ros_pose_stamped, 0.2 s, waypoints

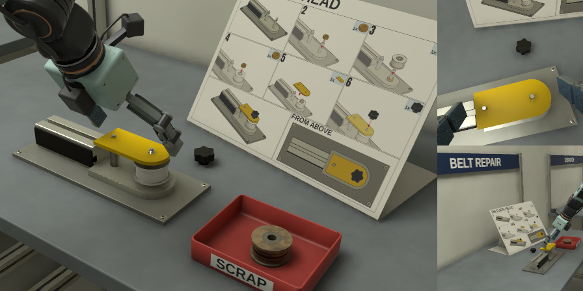R 486 -19 89, 55 3 -84, 5 -100 0, 135. Camera -69 -547 504, 72 49 -49, 58 -81 5
pose: {position: {x: 0.4863, y: -0.0191, z: 0.0885}, orientation: {x: -0.958, y: -0.024, z: -0.287, w: 0.007}}
gripper: {position: 0.1351}

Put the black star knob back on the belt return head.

pose: {position: {x: 0.4998, y: -0.0224, z: 0.1075}, orientation: {x: -0.965, y: -0.001, z: -0.263, w: 0.007}}
gripper: {position: 0.0952}
